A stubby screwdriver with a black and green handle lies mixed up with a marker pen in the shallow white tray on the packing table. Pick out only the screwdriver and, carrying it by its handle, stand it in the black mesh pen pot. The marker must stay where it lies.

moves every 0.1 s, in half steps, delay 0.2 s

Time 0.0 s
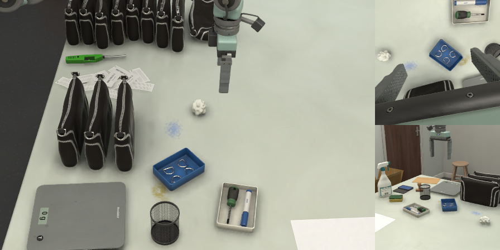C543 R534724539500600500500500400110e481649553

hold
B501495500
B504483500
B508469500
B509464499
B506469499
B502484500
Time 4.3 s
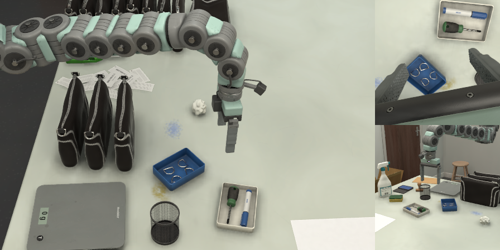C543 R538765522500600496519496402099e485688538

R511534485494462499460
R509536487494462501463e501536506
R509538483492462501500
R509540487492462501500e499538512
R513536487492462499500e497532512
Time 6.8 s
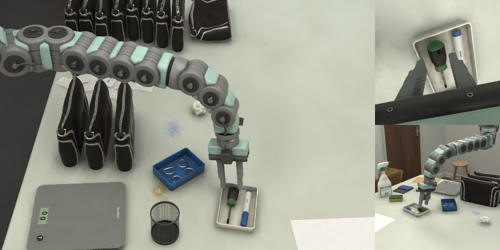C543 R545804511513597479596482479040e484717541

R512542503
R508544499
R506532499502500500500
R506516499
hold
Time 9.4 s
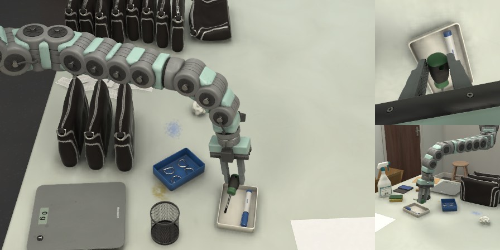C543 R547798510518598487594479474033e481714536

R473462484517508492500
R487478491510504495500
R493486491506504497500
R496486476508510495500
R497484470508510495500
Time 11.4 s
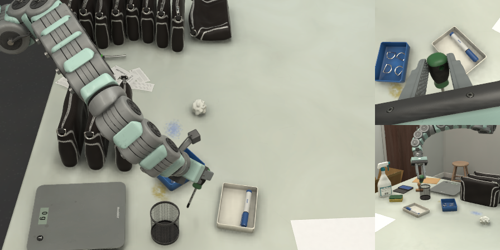C543 R522768492543575550579495439033e452685484

R432478478510542481500e407528420
R440480477509538487500e410524436
R452482482507530493500e430514454
R464488483506520497500e460510473
R482494496504514496500e478522484
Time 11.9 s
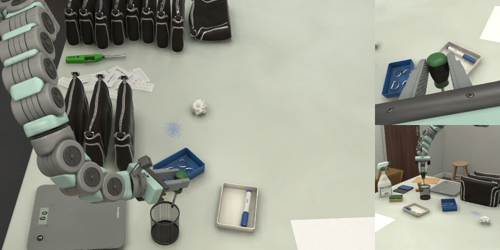C543 R506764483570546555562498422033e428685462

R488498503e487522491
Re493518495
Re493518495
Re492518495
Re492518495
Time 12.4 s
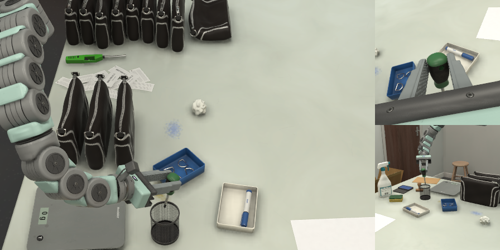C543 R502762480572543554559502419033e423685458

Re492518495
Re492518495
Re492516495
Re492516495
R500508500500500500500
R500522500
R496542500498498498500
R494558501493498495500
R492570501491498493500
R492574503491498493500
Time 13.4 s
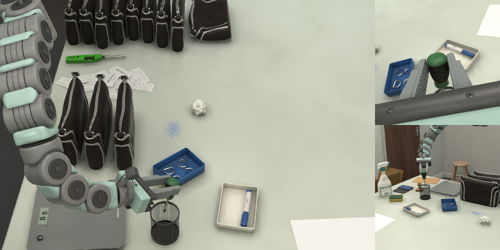C543 R502767480572543554560501420033e426689460

R494570501493498495500
R498560496
R500544498
R500528502
R500516500500500498510
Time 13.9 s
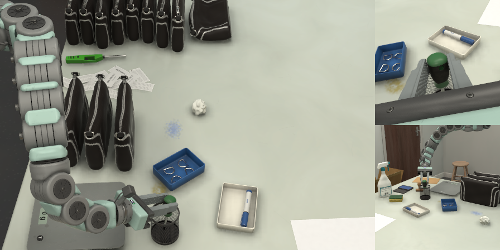C543 R500786480573542554562494422033e430707464

R500506500500500498509
hold
hold
hold
hold
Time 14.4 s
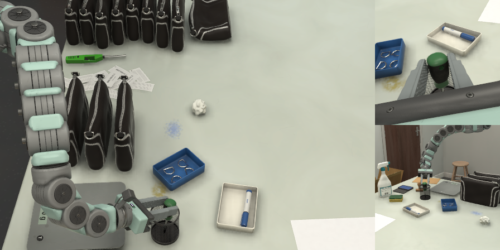C543 R500789480573542554561493421040e431711465

hold
hold
R493492495
R485480487500500500528
R472464478e470464481
R461450471e455446464
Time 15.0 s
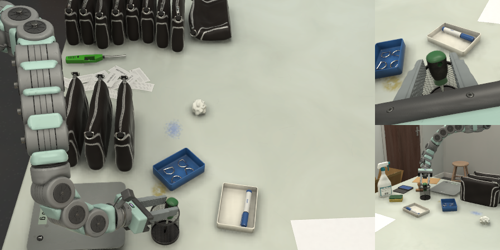C543 R499788479573542554561493421042e430711465

R457438470e446436455
R459432471e443432451
R466444475e450444460
R474456482e464460477
R487476493e483480491
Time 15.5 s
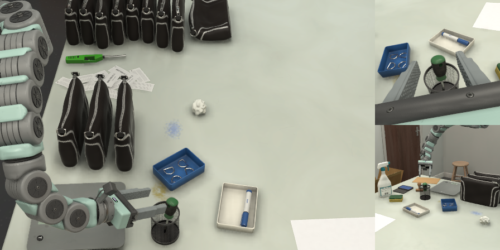C543 R490774472574542553561492421067e419697456

Re496494496
hold
hold
hold
hold
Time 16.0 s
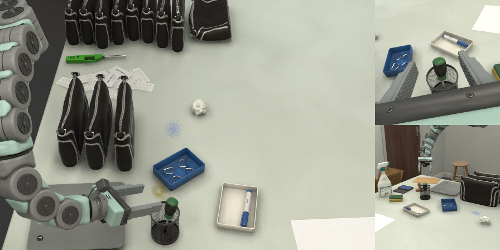C543 R487770471573542553561493421070e414691453

hold
hold
hold
hold
hold
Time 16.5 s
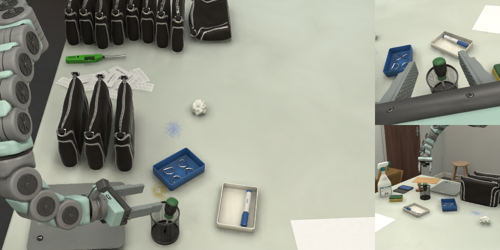C543 R487770471573542554561493421070e414692453

hold
hold
hold
hold
hold
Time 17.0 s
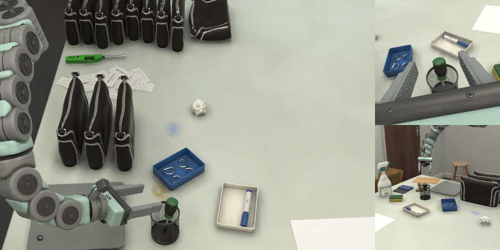C543 R487770471573542554561493421070e414691453

done
